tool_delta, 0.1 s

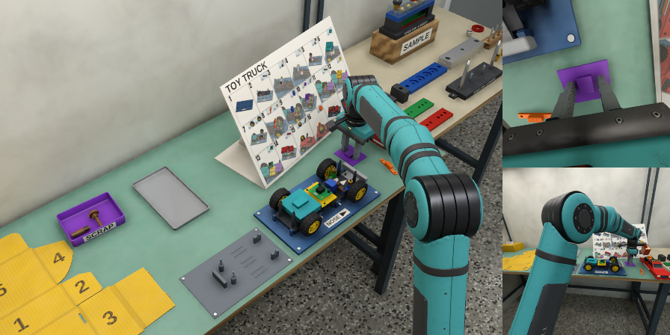R 291 1082 1185, 0 100 0, -64 0 77, 36. Camera 1098, -1 70 72, 100 1 0

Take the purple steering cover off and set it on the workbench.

R504498469499500500506
